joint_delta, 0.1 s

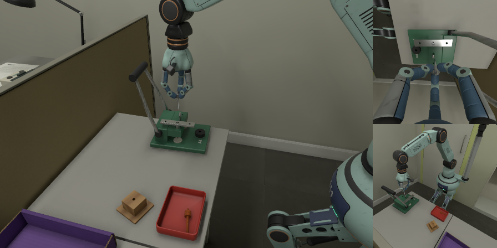R joints 12 27 81 3 62 13, 532 -117 180, 0 0 -100, 90 -44 0, 11, tips 0 -11 146, 12 7 146, -13 7 146. Torso joints 162. Base. Camera 325 568 557, 21 -79 -57, -97 -26 0

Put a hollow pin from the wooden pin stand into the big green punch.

R532524501502477466489t500514493i480489487m520489488 B500500500
